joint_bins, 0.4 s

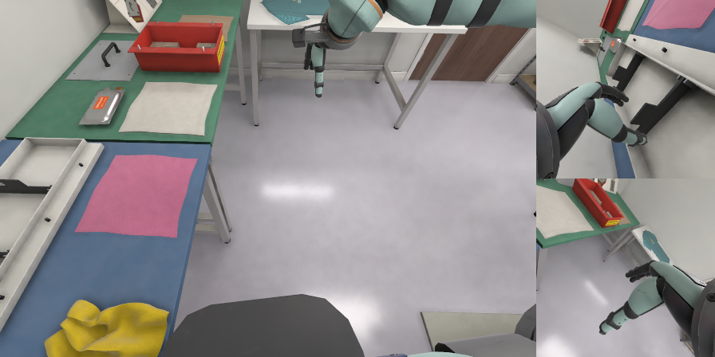R joints 109 62 -92 103 -126 76 -131, 556 -152 294, 0 0 -100, 100 0 0, 81, tips 13 -10 103, 18 89 104, 3 89 105. L joints -14 55 33 91 84 -69 -15, 349 646 84, 7 25 -97, -99 10 -4, 64, tips 13 -2 105, 20 -78 105, 5 -80 105. Torso joints 280. Base. Camera 114 -6 577, 57 -7 -82, -11 -99 1

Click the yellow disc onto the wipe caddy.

128 128 128 128 128 128 128 255 128 128 128 128 128 128 128 128 128 96 128 167 125 155 115 121 144 128 125 128 128 132 128 128 132 128 128 128 128 128
